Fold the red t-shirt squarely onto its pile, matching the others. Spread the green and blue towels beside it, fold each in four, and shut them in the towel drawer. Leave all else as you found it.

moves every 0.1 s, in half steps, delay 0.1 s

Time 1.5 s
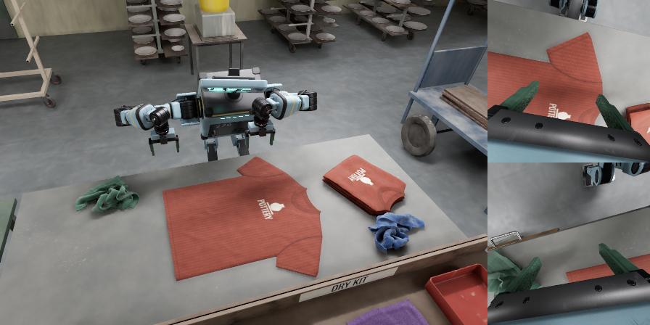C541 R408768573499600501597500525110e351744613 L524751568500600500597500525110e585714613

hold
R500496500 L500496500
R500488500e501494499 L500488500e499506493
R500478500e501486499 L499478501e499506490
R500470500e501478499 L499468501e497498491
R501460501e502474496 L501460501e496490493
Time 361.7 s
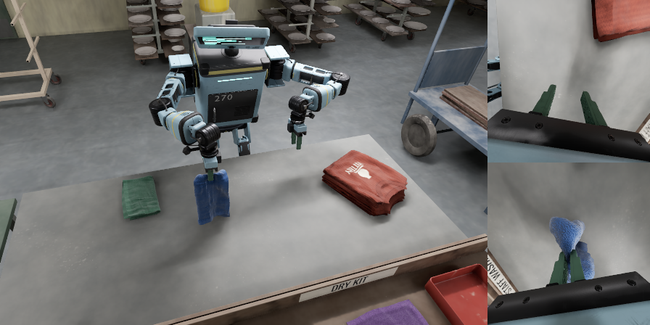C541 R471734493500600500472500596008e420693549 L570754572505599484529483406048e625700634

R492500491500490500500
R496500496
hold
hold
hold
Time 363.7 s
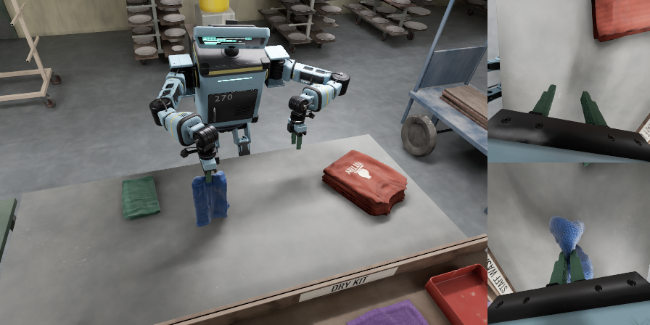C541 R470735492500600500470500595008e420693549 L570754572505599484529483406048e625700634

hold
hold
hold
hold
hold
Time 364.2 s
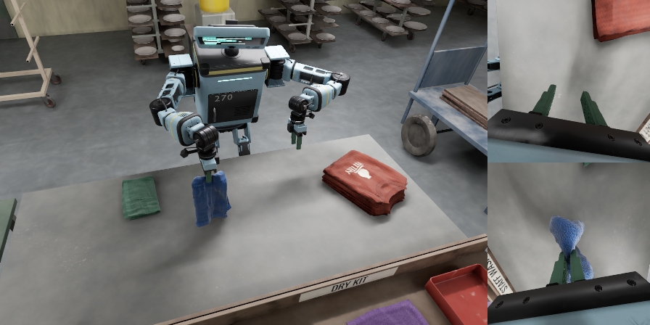C541 R470735492500600500470500595008e420693549 L570754572505599484529483406048e625700634

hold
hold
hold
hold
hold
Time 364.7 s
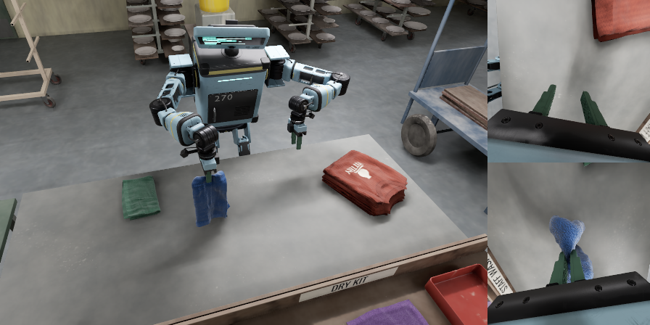C541 R470735492500600500470500595008e420693549 L570754572505599484529483406048e625700634

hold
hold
R502498496
R503496492
R505494485
R505494479
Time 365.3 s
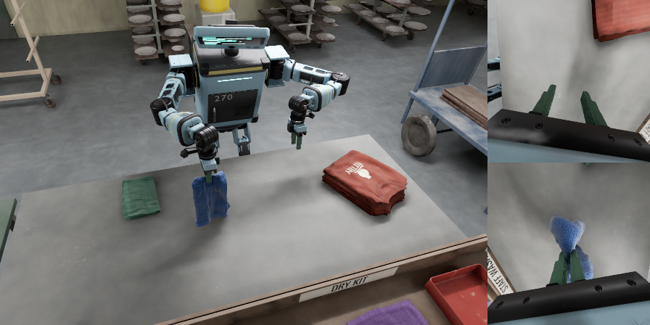C541 R470734490500600500470500595008e422692549 L570754572505599484529483406048e625700634

R506500480497498500500
R503506489496498498500
R498516504496500498500
R494522517494500497500
R492526524493498498500
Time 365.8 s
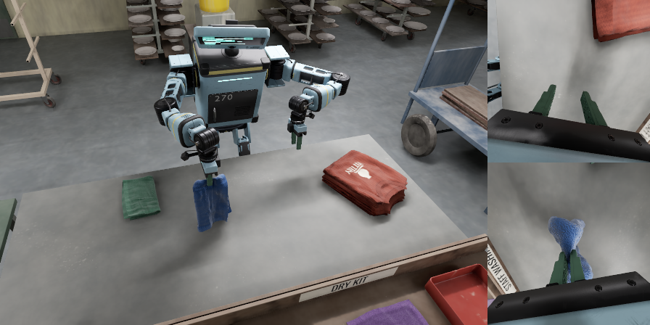C541 R471737489501600497469504595008e421694549 L570754572505599484529483406048e625700634

R494526525493500498500
R495526527494500497500
R494524525493500496500
R494522525492500497500e457510510
R492524527493498498500e462508509
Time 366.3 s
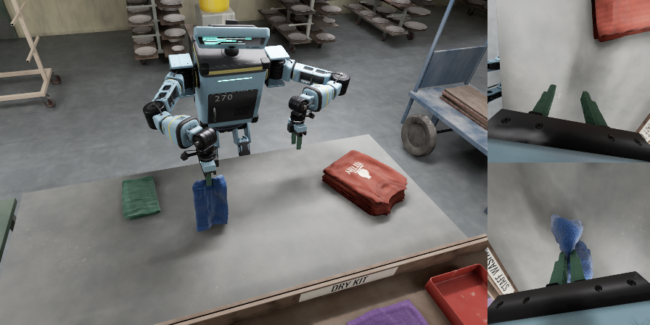C541 R469744496503599490470511595008e408699551 L570754572505599484529483406048e625699634

R494524525493498496500
R494528525493500496500
R492522524492500497500
R492524524493500498500
R494526525492500497500
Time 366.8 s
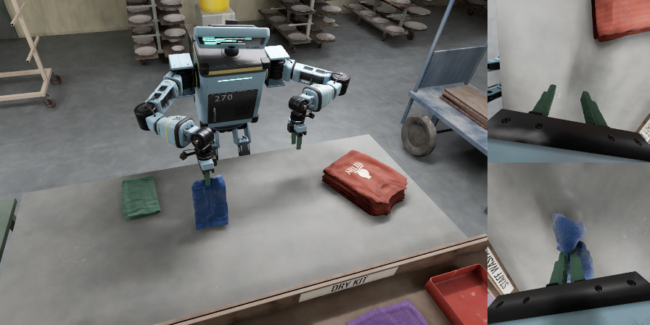C541 R467750502505598483470518594008e399703553 L570754572505599484529483406048e625699634

R494526525492500497500
R494524522492500497500
R494526522492500497500
R494526522492500497500
R492526524492500497500
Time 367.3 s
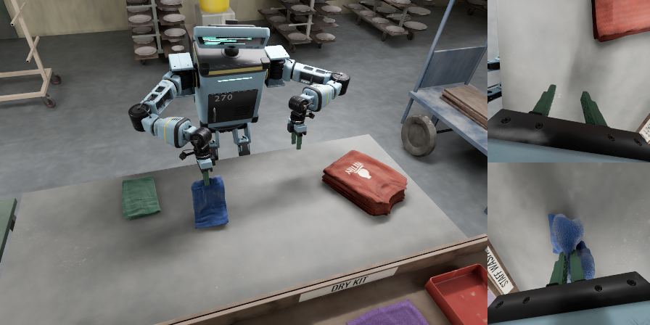C541 R465757509508597476470526592008e392707557 L570754572505599484529483406048e625700634

R494524522492500497500
R492526524492500497500
R495526524490498495500
R494526522492498497500
R494526522492500497500
